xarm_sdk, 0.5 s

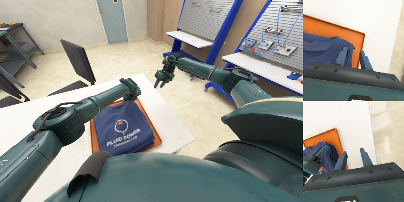R 579 -313 151, 24 28 -93, 0 -96 -28, 40. L 609 -129 88, 47 -10 -87, 2 -99 12, 37. Base. Camera 102 -34 581, 62 -30 -72, -43 -90 0
right.set_servo_cartesian([579.1, -313.1, 151.3, -163.0, -13.6, -4.0])
right.set_gripper_position(309)
left.set_servo_cartesian([608.7, -129.2, 88.3, 171.9, -28.0, 4.8])
left.set_gripper_position(290)
base.move(0.0, 0.0, 0.0)

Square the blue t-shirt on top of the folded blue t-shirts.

right.set_servo_cartesian([579.0, -313.2, 151.3, -163.0, -13.6, -4.0])
left.set_servo_cartesian([606.7, -128.7, 112.7, 171.1, -28.0, 5.1])
left.set_gripper_position(292)
